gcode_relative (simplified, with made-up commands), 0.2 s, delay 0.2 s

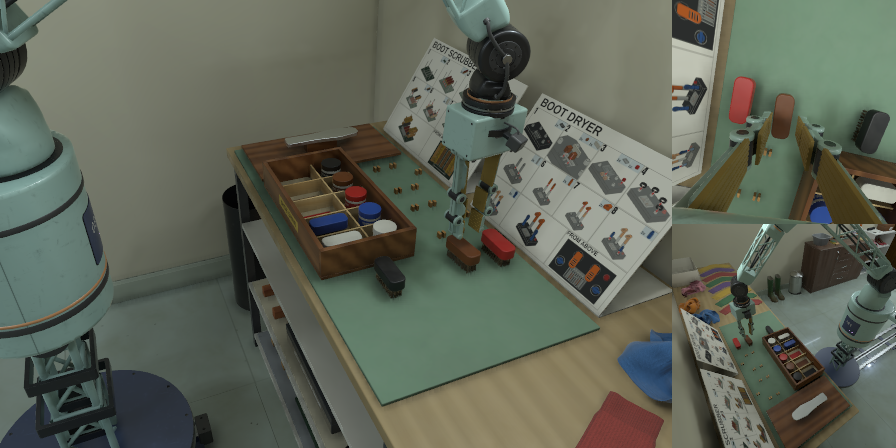R 823 -288 912, -1 0 -100, -99 -10 1, 39. Base. Camera 229 -1028 1525, 32 76 -56, 92 -39 0

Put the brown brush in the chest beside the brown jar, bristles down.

G91 G1 X0.0 Y-0.1 Z-0.5
